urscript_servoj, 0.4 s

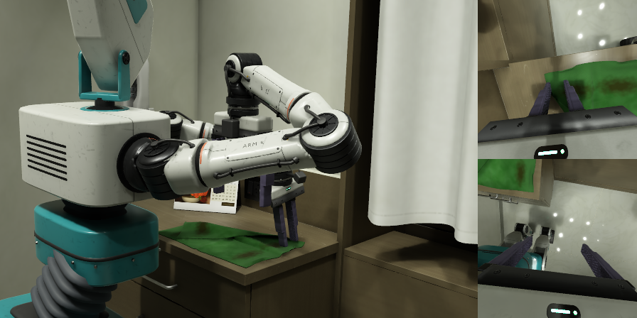R joints 118 65 -74 136 -50 108 -100, 244 -239 1086, 0 0 -100, 0 -100 0, 128. L joints 91 -11 -108 37 -79 70 -42, 610 -55 859, 16 -7 -98, -99 -1 -16, 33. Torso joints 341. Camera -615 -1120 1405, 68 71 -20, 72 -69 2
servoj([2.0666, 1.1310, -1.2958, 2.3790, -0.8736, 1.8791, -1.7479]) # right
rq_move(0) # right
servoj([1.5827, -0.1912, -1.8894, 0.6473, -1.3788, 1.2298, -0.7369]) # left
rq_move(189) # left
set_torso([0.341])

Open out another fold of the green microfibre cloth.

servoj([1.5676, -0.2271, -1.8815, 0.5553, -1.3708, 1.2418, -0.7924]) # left
rq_move(184) # left
